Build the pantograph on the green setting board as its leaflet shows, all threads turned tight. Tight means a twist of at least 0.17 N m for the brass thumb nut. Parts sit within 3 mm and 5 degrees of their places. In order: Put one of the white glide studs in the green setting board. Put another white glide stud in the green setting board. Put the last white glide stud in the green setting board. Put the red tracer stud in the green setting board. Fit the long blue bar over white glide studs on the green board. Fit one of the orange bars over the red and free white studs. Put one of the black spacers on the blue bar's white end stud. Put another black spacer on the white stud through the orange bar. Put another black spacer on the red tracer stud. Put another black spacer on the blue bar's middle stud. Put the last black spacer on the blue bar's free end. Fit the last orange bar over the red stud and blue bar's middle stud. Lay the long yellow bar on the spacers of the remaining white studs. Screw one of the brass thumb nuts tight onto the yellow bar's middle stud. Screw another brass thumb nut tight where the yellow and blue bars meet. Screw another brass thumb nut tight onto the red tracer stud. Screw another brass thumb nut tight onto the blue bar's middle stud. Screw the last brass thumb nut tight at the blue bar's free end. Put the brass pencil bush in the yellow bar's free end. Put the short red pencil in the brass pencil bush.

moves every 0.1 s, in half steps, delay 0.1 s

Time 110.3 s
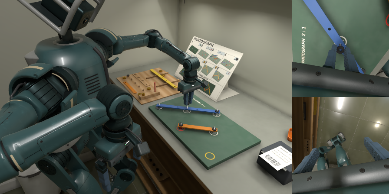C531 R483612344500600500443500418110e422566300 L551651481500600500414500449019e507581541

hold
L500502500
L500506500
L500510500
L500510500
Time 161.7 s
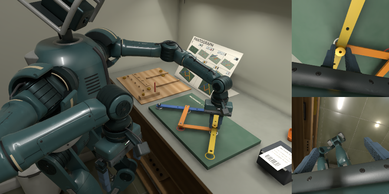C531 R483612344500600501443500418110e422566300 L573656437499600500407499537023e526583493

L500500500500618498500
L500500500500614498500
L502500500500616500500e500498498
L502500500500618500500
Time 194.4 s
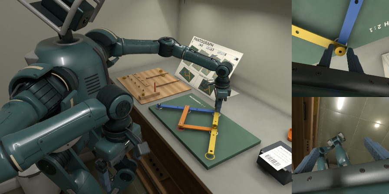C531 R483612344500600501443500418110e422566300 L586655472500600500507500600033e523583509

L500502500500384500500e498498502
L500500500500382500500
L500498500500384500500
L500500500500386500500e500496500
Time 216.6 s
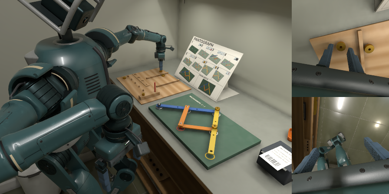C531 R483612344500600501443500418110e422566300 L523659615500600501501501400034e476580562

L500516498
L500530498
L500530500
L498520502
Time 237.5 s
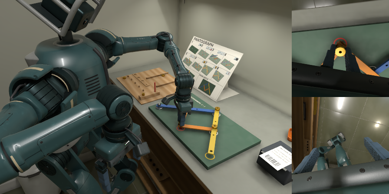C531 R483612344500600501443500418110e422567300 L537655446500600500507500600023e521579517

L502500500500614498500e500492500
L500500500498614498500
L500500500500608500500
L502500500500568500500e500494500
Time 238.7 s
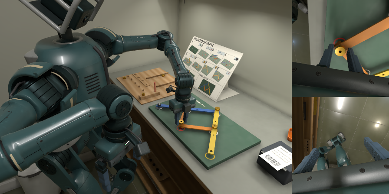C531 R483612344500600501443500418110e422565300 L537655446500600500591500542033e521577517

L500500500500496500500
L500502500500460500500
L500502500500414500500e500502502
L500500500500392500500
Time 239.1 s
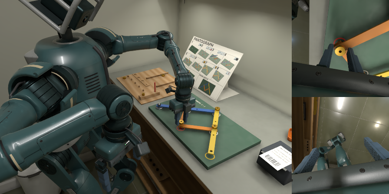C531 R483612344500600501443500418110e422565300 L537655446500600500585500553033e521578517

L500498500500386500500
L500500500500384500500e500502500
L500500500500384500500
L500500498500384500500
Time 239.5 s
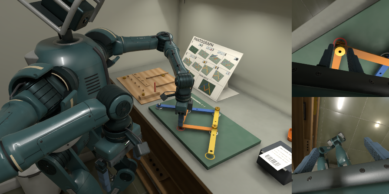C531 R483612344500600501443500418110e422566300 L537655446500600500516500599033e521578517

L500500500500382500500
L500500502500384500500
L500500500500384500500e500500498
L500500500500384500500
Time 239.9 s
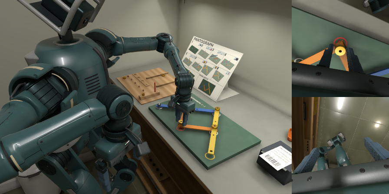C531 R483612344500600501443500418110e422566300 L537655446500600499434500575033e521581518

L500500498500384500500
L500502500500384500500
L500500500500384500500
L500500500500384500500e500502500
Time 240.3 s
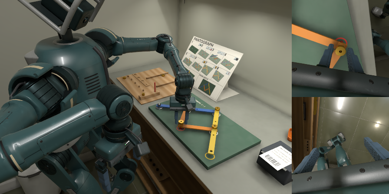C531 R483612344500600501443500418110e422566300 L537655446500600500400500497033e521582518

L500500500500382500500
L500500500500384500500
L500500500500384500500
L500500500500384500500e497508504
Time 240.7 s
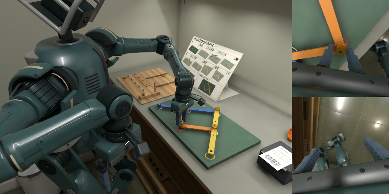C531 R483612344500600501443500418110e422566300 L537655446500600500438500421033e520583518

L500500500498384500500
L500500500498384500500
L500500500500384500500e500504500
L500500500500384500500
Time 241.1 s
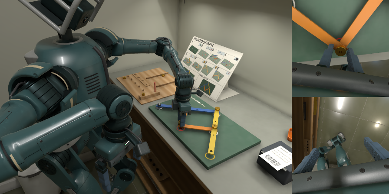C531 R483612344500600501443500418110e422566300 L537655446500600499521499402033e520586519

L500500500500384500500
L500500500500384500500
L500500500500388500466e498508502
L500500500500426500500
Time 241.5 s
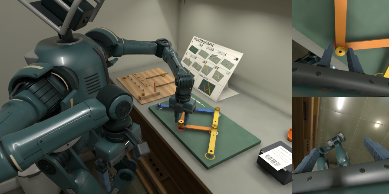C531 R483612344500600501443500418110e422566300 L537655446500600500589500455033e519588519

L500500500500468500500
hold
L500500500500504500500
L500500500500540500500
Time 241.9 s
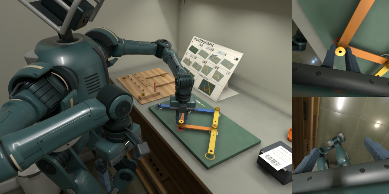C531 R483612344500600501443500418110e422566300 L537655446500600500599500488024e519589519

L500500500500586500500
L500500500500610500500e502488502
L500500500500616500500
L500500500500616500500
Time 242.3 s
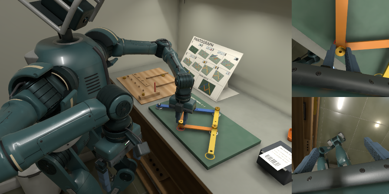C531 R483612344500600501443500418110e422566300 L537655446500600500579500438024e519587519

L500500500500614500500e502488500
L500500500500614500500
L500500500502616500500
L500500500502618500500e502490498
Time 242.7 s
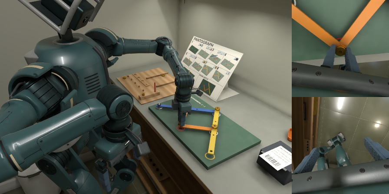C531 R483612344500600501443500418110e422566300 L537655446500600499503499400024e520585519

L500500502500618500500
L500500502500616500500e502488500
L500500502502616500500
L500500502502616500500
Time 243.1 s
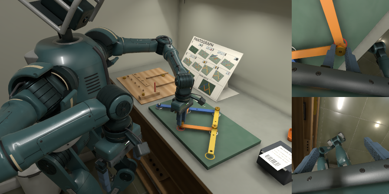C531 R483612344500600501443500418110e422566300 L537655446500600499425499434024e520583518

L500500502500618500500e503488494
L500500502500616498500
L500500502500616498500
L502500502502616500500e503490494
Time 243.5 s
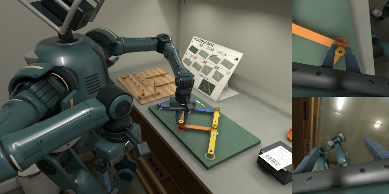C531 R483612344500600501443500418110e422566300 L537655446500600499401500517024e521581518

L502500500502616500500
L502500500500616498500
L502500500500616498500e500494502
L502500500500616500500
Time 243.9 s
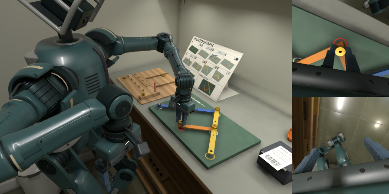C531 R483612344500600501443500418110e422566300 L537655446500600500449500586024e521580517

L502500500500616500500e503488496
L502500500500616500500
L500500500500618498500
L500500500498616498500e500492500
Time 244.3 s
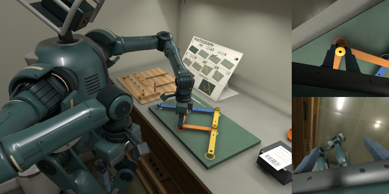C531 R483612344500600501443500418110e422567300 L537655446499600500534500594024e521578517

L500500500498614500500
L500500500500576500500
L500500500500530500500
hold
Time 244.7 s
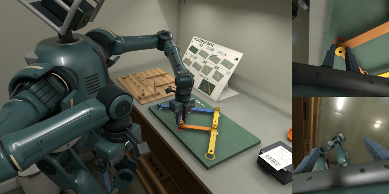C531 R483612344500600501443500418110e422566300 L537655446500600500590500545024e521577517

hold
L500500500500500500510
hold
hold
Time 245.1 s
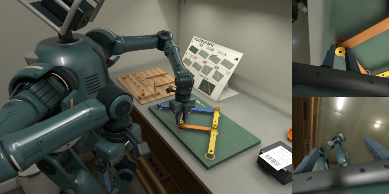C531 R483612344500600501443500418110e422566300 L537655446500600500591500542028e521577517

hold
L500500500500496500500
L500500500500462500500
L500500500500418500500
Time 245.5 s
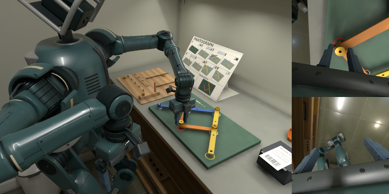C531 R483612344500600501443500418110e422566300 L537655446500600500590500543034e521577517

L500500500500394500500e500502500
L500502500500390500500
L500500500500390500500
L500500500500390500500e500502500
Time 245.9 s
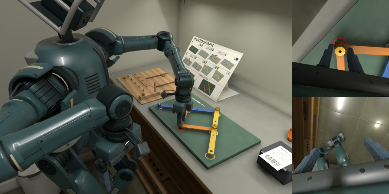C531 R483612344500600501443500418110e422566300 L537655446500600500540500592034e521578517

L500500500500388500500
L500500500500390500500
L500500500500390500500
L500500500500390500500e500502500
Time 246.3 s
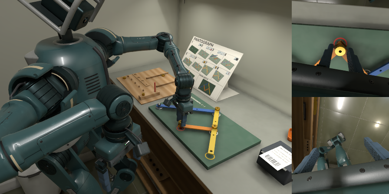C531 R483612344500600501443500418110e422566300 L537655446500600500459500591034e521580517

L500500500500388500500
L500500500500388500500
L500500500500388500500
L500500500500390500500e500504498
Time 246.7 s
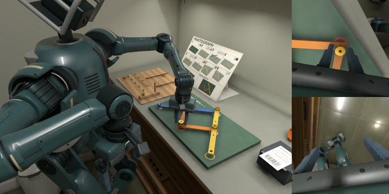C531 R483612344500600501443500418110e422566300 L537655446500600500405500530034e521581518

L500500500500390500500
L500500500500392500500
L500500500500390500500
L500500500500388500500e497508504
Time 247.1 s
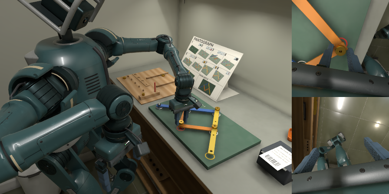C531 R483612344500600501443500418110e422566300 L537655446500600500413500450034e520583518

L500500500500390500500
L500500500500390500500e500502500
L500502500498390500500
L500500498498392500500
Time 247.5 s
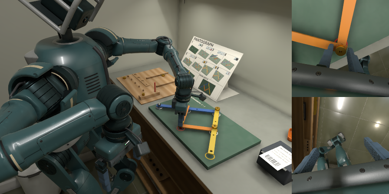C531 R483612344500600501443500418110e422566300 L537655446500600500481500402034e520584518

L500500500500390500500
L500500500500392500466
L500500500500426500500e500502500
L500500500500472500500
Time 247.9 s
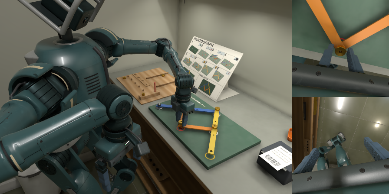C531 R483612344500600501443500418110e422566300 L537655446500600500559500419032e520587519

hold
L500500500500504500500
L500500500500538500500
L500500500500580500500
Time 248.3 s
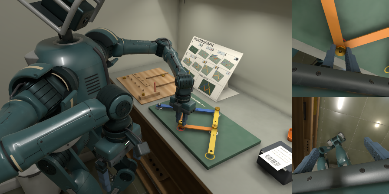C531 R483612344500600501443500418110e422566300 L537655446500600500565500424024e520587518

L500500500500602500500
L500500500500610500500e502488498
L500500500500610500500
L500500500500608500500
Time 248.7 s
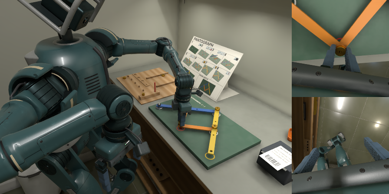C531 R483612344500600501443500418110e422566300 L537656446500600500504500400024e520585518

L500500500500608500500e502488498
L500500500500608500500
L500500500500610500500
L500500500500610500500
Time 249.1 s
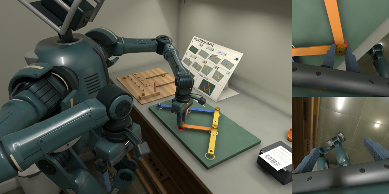C531 R483612344500600501443500418110e422566300 L537656446500600499430500429024e520583518

L500500500500610500500e503488496
L500500500500610500500
L500500502500610500500
L500500502500608500500
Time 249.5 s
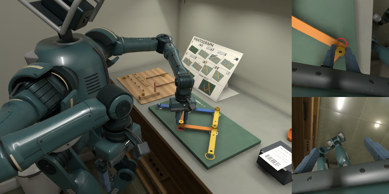C531 R483612344500600501443500418110e422566300 L537656446500600499400500504024e521582518

L500500502500608500500e503488494
L500500500502610500500
L500500500502610500500
L500498502500608500500
